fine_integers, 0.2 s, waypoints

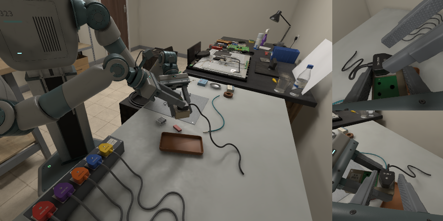R 528 411 198, 22 82 -54, 96 -27 -3, 49. L 535 426 143, 81 -20 -55, -27 -96 -6, 60. Camera 963 67 526, -69 46 -57, 51 85 6
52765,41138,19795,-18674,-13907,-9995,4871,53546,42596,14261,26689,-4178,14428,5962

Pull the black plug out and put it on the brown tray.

53202,43144,17952,-18702,-13980,-10026,4871,53528,42591,14285,26634,-4309,14430,4963
